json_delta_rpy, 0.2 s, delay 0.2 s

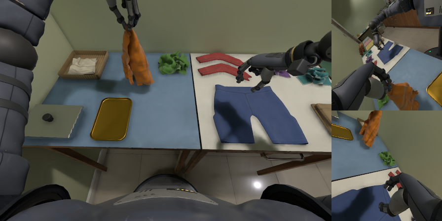R 459 -291 162, 0 0 -100, 82 57 0, 40, tips 15 19 124, 23 74 125, 6 74 125, -10 40 66, -21 39 59. L 579 123 300, 0 0 -100, 26 97 0, 0, tips 16 -42 122, 23 -55 124, 6 -54 124, -10 -43 56, -22 -42 51. Base. Head 0 57. Camera 120 0 515, 54 0 -84, 0 -100 0

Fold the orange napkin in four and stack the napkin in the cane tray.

{"left": {"position": {"x": -5.9, "y": -17.0, "z": -15.6}, "rotation": {"roll": -0.4, "pitch": 0.0, "yaw": 0.3}}}
